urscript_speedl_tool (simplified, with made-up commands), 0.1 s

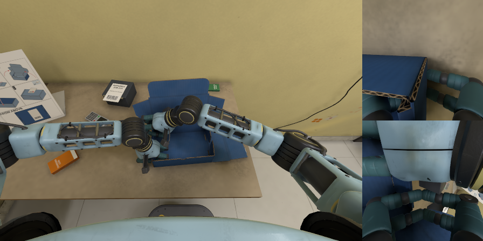R -128 511 297, -70 71 10, -72 -69 -6, 0, tips 19 -6 106, 19 5 106, -19 5 107, -19 -5 107. L -103 598 218, 15 99 1, -98 16 -8, 5, tips 19 11 106, 19 -10 106, -19 -9 105, -19 12 108. Base. Head 0 56. Camera 600, 0 83 56, 100 0 0

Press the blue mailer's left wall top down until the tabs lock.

right: speedl(in_tool([0.007, -0.023, 0.026, 0.00, 0.00, 0.00]), a=5)
right: rq_move(255)
right: set_thumb([0.000, -0.032, 0.017])
right: set_index([0.000, 0.047, 0.037])
right: set_middle([0.000, 0.049, 0.036])
right: set_ring([0.000, -0.050, 0.036])
left: speedl(in_tool([0.000, 0.001, 0.011, 0.00, 0.00, 0.00]), a=5)
left: rq_move(255)
left: set_thumb([0.000, 0.000, 0.000])
left: set_index([0.000, 0.000, 0.000])
left: set_middle([0.000, 0.000, 0.000])
left: set_ring([0.000, 0.000, 0.000])
set_base([0.000, 0.000, 0.00])
set_head([0.00, 0.00])
